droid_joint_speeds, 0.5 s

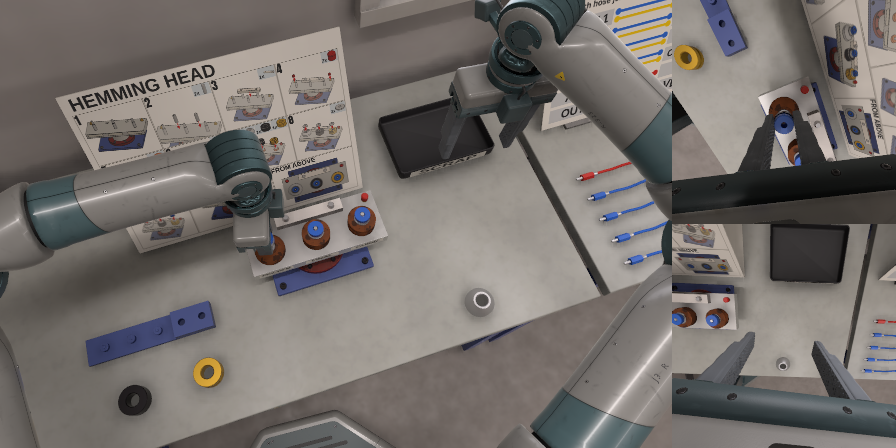R joints 118 56 -92 92 -74 110 -139, 577 -407 296, 0 0 -100, -3 -100 0, 88. L joints 110 10 -98 95 109 -84 163, 551 -51 163, 0 0 -100, 99 -17 0, 28. Torso joints 642. Base. Camera 233 -95 959, 37 -9 -93, -24 -97 0

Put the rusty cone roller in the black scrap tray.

[0.01, -0.25, -0.19, 0.33, 0.12, -0.37, 0.77, 0.46, 0.03, 0.36, -0.01, 0.03, -0.01, -0.11, -0.31, 0.83, 0.000, 0.000, 0.000, 0.000]
